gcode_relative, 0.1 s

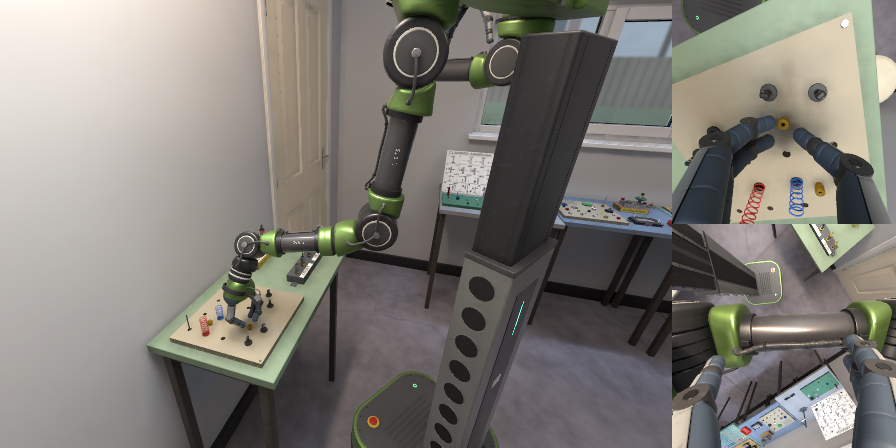R 250 -231 1642, 0 0 -100, 100 0 0, 126, tips 0 -75 146, 12 74 147, -12 74 147. L 345 525 882, 2 -11 -99, -19 97 -11, 19, tips 0 19 145, 12 -17 147, -12 -17 147. Base. Camera -365 775 1537, 70 -57 -43, -63 -78 2

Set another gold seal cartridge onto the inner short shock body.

T2 G91 G1 X0.0 Y0.0 Z0.0 A0.0 B0.0 C0.0 S19.3
